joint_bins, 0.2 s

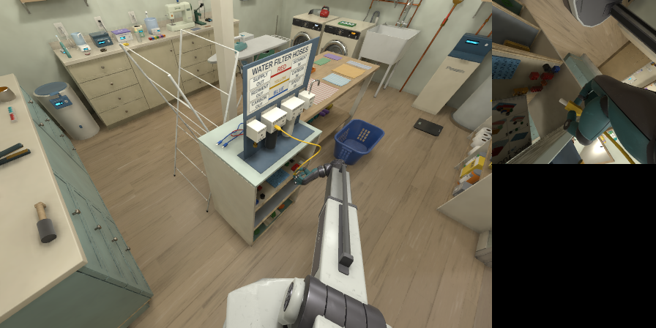R joints 26 69 249 58 -104 126, 695 -88 851, 55 83 -9, -74 43 -53, 0, tips 19 35 105, 19 58 104, 7 33 70, -8 29 64, -17 31 56. Torso joints 704. Base. Head 0 49. Camera 32 170 1682, 66 0 -75, 0 -100 0

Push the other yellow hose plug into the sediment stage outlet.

127 137 129 111 128 110 0 128 128 128 128 128 128 128 128 128 128 128 128 128 128 128 128 128 128 128 128 128
